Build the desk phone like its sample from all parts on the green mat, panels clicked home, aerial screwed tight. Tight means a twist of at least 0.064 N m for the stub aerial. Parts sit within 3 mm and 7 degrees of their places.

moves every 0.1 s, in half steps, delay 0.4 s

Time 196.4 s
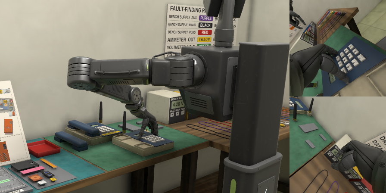C512 R557593700499600500419499559011t513522605i513557606m506536562r492534556l482533550e651541685 L511624630500600501426500433080t512507604i518414605m503415605r490414602l476415587e453552559

Lt501497501i500501500m500502501
L500500498500500500500i499500500
hold
Li500499500
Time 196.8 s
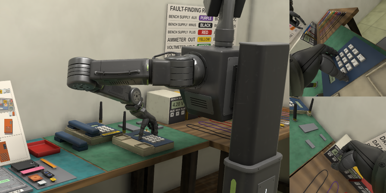C512 R557593700499600500419499559011t513522605i513557606m506536562r492534556l482533550e651541685 L511624630500600501426501433075t512503605i518418606m503414604r490414602l476415587e453552559

hold
L500500498500500500500
hold
hold
hold
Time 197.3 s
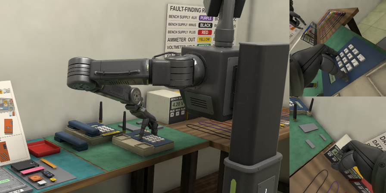C512 R557593700499600500419500559011t513522605i513557606m506536562r492534556l482533550e651541685 L511624630500600501426501433074t512503605i517419607m503415605r490414602l476415587e453552559

hold
L500500498
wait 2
Lt500499500
Lt500501500i500499499m501500500
Lt500504499i500496499m500498500r500498500l500499499
Lt500506498i500494498m500496500r500497500l500498499
Lt500507498i500493498m500496500
Lm500496500
Li500497499
hold
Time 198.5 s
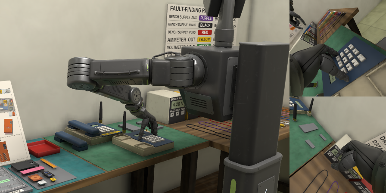C512 R557593700499600500419499559011t513522605i513557606m506536562r492534556l482533550e651541685 L511624630500600501426501433076t513504605i518417606m503415605r490413602l477416588e453552559

L500498498t500499500
L502484498
L501466496498500502500
L481442494m500501500
L453426491t500496501i500502501r500501500l500501501
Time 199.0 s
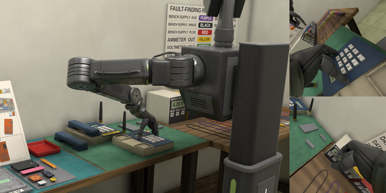C512 R557593700499600500419500559011t513522605i513557606m506536562r492534556l482533550e651541685 L511624630500600501426501433081t513510603i518412604m503411605r490411602l476413586e453552558

L415438488t500491501i500507501m500507500r500507500l500505503
L383462484500498500500i500512501m500512500r500511500l500509504
L361486480t500494500i500507500m500512500r500511500
L351496480t500495500i500503500m500505500r500504500l501502501
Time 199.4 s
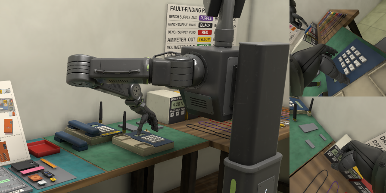C512 R557593700499600500419500559011t513522605i513557606m506536562r492534556l482533550e651541685 L509618629500600500426500433081t513509603i518412604m503411605r490411602l476413586e453550558

L349500480500498500500m500499500r500503500l501501501e504510454
L349498480t500491500i500504500m500501500r500501500e504504470
L351498480t500499500i500502500
L349498480500498502500
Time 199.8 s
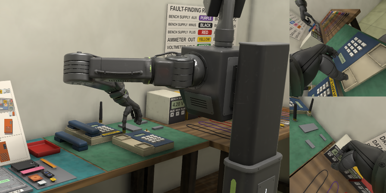C512 R557593700499600500419499559011t513522605i513557606m506536562r492534556l482533550e651541685 L490612627500600500427500432065t513500604i518422606m503423605r490422602l476422590e453547546

L349500480
L351502480t500502500
L361512482500498502500
L377526483500498502500e495516548
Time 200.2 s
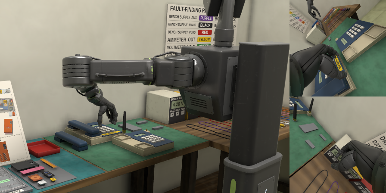C512 R557593700499600500419499559011t513522605i513557606m506536562r492534556l482533550e651541685 L466612624500600500427501432058t513494604i517425606m503424605r490424602l477422591e453548539

L411542488
L450552493
L480544496
hold
